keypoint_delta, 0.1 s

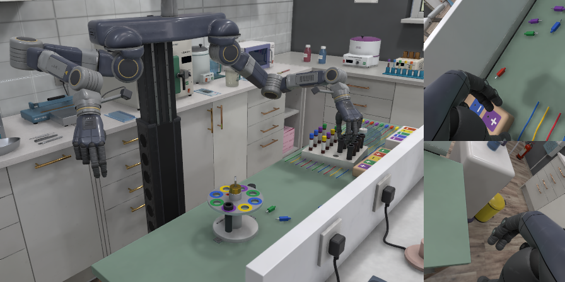R -301 430 895, 0 100 0, 23 0 -97, 45, tips 15 17 124, 24 77 125, 7 77 126, -10 40 66, -21 39 60. L 482 533 1321, 0 100 0, -28 0 96, 37, tips 15 -21 124, 24 -73 126, 7 -73 125, -10 -40 66, -21 -39 59. Base. Camera 677, -1 38 93, 100 2 0

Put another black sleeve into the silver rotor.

R500500500499501504501501496t500500500m500500500r500500500l500500500 L532508530503500495500500504t500500500i500500500m500500500r500500499l500500500 B500500500
